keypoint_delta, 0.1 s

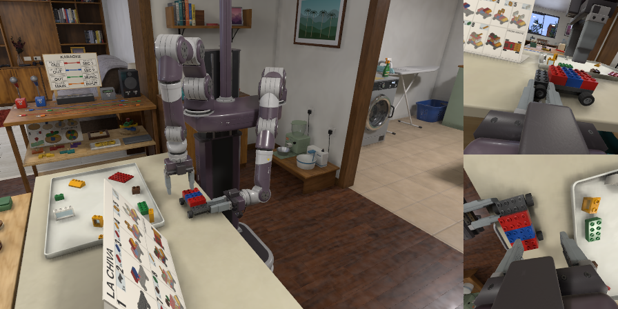R -191 573 970, 1 100 0, -92 0 -40, 76. L -73 639 943, -89 -1 -46, -46 1 89, 27. Base. Camera 662, 0 41 91, 100 -1 0

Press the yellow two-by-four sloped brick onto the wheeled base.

R437501519501500494495499509 L500500500512501476488502524 B500500500
